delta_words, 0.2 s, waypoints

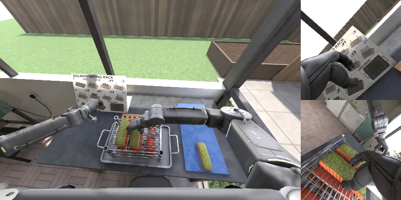R -78 532 228, -5 100 1, -100 -5 7, 42, tips 13 12 104, 20 67 105, 6 67 106, -9 36 47, -18 35 43. L -330 527 397, 1 92 39, -14 39 -91, 27, tips 12 -20 104, 20 -59 105, 6 -59 106, -8 -33 55, -18 -32 50. Base. Head 0 49. Camera 702, 0 75 66, 100 0 0

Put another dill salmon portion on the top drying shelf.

R right 1 down 5 tipaway 0 open 9t500495500i500505500m500505500r501499500l500500500 L right 0 close 1t500500500r500500499l500500499 B500499500
